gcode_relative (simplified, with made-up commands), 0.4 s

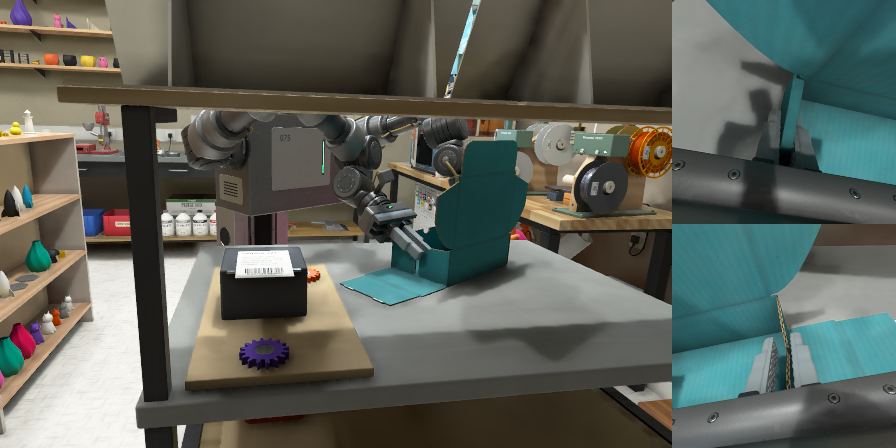R 635 -131 54, 89 -5 -45, -5 -100 0, 16. L 674 76 31, 54 -3 -84, -6 -100 0, 9. Base. Camera 1087 -806 289, -69 69 -23, 70 71 3

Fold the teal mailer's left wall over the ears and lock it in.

T1 G91 G1 X12.1 Y-50.7 Z39.8 A9.3 B7.7 C3.2 S0.0
T2 G91 G1 X-2.4 Y10.1 Z0.5 A-2.7 B-0.2 C0.4 S0.0
